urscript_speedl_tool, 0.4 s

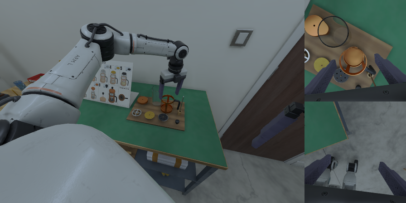R 331 257 90, 0 100 0, 74 0 -67, 128. L 102 366 500, -4 99 14, 92 -1 38, 102. Base. Head 42 40. Camera 492, 0 64 77, 100 0 0

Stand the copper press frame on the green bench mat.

speedl(in_tool([0.000, 0.000, 0.000, 0.00, 0.00, 0.00]), a=5) # right
rq_move(0) # right
speedl(in_tool([-0.018, -0.015, 0.067, 0.01, 0.01, 0.00]), a=5) # left
rq_move(66) # left
set_base([0.000, 0.000, 0.000])
set_head([0.00, 0.00])
